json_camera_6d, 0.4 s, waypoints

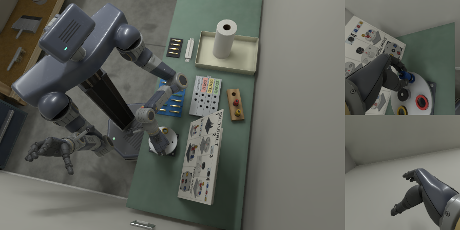R -345 141 668, 42 52 -75, -45 -60 -66, 96, tips 15 -12 123, 21 106 124, 4 106 125, -13 107 122, -28 104 102. L -68 172 1168, 6 34 94, -48 -81 33, 19, tips 15 -30 124, 24 -63 125, 6 -64 125, -10 -43 56, -22 -42 51. Base. Camera 1271, -6 -33 -94
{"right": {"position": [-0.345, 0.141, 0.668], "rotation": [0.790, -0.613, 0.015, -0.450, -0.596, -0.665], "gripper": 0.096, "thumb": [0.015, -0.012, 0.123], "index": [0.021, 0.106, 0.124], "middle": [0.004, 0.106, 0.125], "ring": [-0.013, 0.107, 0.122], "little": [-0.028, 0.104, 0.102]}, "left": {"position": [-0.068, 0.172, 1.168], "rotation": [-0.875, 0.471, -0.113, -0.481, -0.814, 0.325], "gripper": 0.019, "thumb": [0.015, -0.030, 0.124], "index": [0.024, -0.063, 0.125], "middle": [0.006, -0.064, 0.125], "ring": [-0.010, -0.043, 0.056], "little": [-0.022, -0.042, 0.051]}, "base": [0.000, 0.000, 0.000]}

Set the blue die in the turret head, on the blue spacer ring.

{"right": {"position": [-0.345, 0.140, 0.668], "rotation": [0.790, -0.613, 0.015, -0.450, -0.596, -0.665], "gripper": 0.096, "thumb": [0.015, -0.012, 0.123], "index": [0.021, 0.106, 0.124], "middle": [0.004, 0.106, 0.125], "ring": [-0.013, 0.107, 0.122], "little": [-0.028, 0.104, 0.102]}, "left": {"position": [-0.067, 0.174, 1.175], "rotation": [-0.875, 0.471, -0.113, -0.481, -0.814, 0.326], "gripper": 0.004, "thumb": [0.016, -0.043, 0.120], "index": [0.022, -0.057, 0.123], "middle": [0.006, -0.058, 0.122], "ring": [-0.011, -0.043, 0.056], "little": [-0.021, -0.041, 0.052]}, "base": [0.000, 0.000, 0.000]}
